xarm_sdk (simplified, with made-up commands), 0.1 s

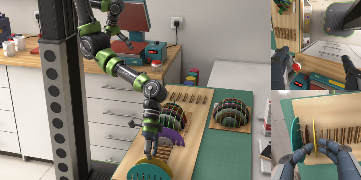R 476 -486 97, 0 0 -100, 0 100 0, 12, tips 0 -15 145, 12 14 146, -12 14 146. L 110 221 260, 31 0 -95, -95 0 -31, 126, tips 0 75 145, 12 -74 147, -12 -74 147. Base. Camera 768 -1591 859, -27 87 -40, 96 29 -2
right.set_servo_cartesian([475.8, -486.4, 97.5, 180.0, 0.1, -179.9])
right.set_gripper_position(84)
right.move_thumb(0.0, -15.4, 145.4)
right.move_index(11.5, 14.4, 146.3)
right.move_middle(-11.5, 14.0, 146.1)
left.set_servo_cartesian([109.7, 221.4, 260.0, -162.1, 0.0, -90.0])
left.set_gripper_position(850)
left.move_thumb(0.0, 75.2, 145.4)
left.move_index(11.5, -74.1, 146.5)
left.move_middle(-11.5, -74.1, 146.5)
base.move(0.0, 0.0, 0.0)

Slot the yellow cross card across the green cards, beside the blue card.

right.set_servo_cartesian([476.3, -486.2, 82.3, 180.1, -0.3, -179.8])
right.move_thumb(0.0, -15.3, 145.4)
right.move_index(11.5, 13.7, 146.2)
right.move_middle(-11.5, 13.5, 145.9)
left.set_servo_cartesian([109.9, 221.3, 260.0, -162.0, 0.0, -90.0])
base.move(0.0, -0.1, 0.0)
